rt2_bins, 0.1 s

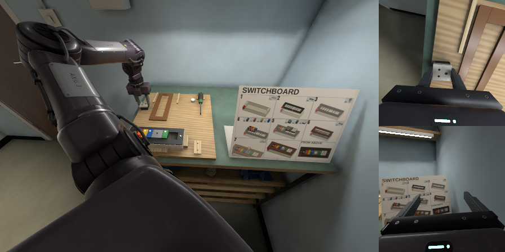R 496 -157 1146, 87 49 -7, 50 -86 11, 110. L 280 695 915, 0 0 -100, 79 -61 0, 43. Base. Head 50 47. Camera 104 64 1365, 43 53 -73, 77 -64 0

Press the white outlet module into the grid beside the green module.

0 128 128 128 128 128 128 0 128 128 128 128 128 128 178 128 128 128 128 128
